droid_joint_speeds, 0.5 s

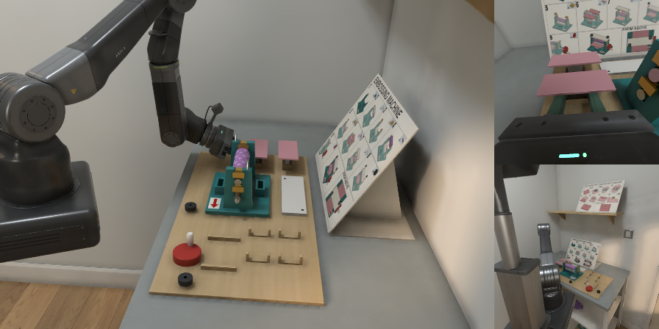R joints -29 69 103 -124 64 -6, 612 160 40, 85 -37 -38, -40 -91 0, 39. Torso joints 504. Base. Camera 153 -971 600, 33 84 -44, 94 -35 3

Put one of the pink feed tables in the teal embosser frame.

[-0.01, -0.10, 0.04, 0.03, -0.03, -0.05, 0.69, 0.000, 0.000, 0.000, 0.000]
